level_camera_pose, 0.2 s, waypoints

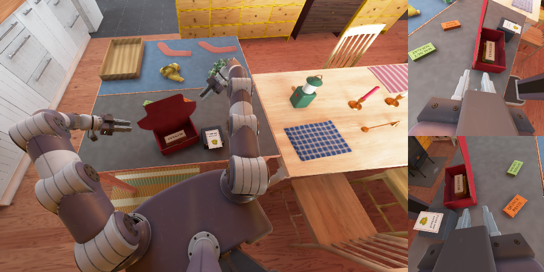R -8 655 629, -68 65 -32, -43 0 90, 30. L -393 657 433, 69 65 31, 42 -1 -91, 29. Base. Camera 847, -1 87 49, 100 1 0
R498664407432565468457500590030 L402664358569565531542499409029 B500500500

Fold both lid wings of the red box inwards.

R495666405432565467456500590018 L403666360569565531542499409017
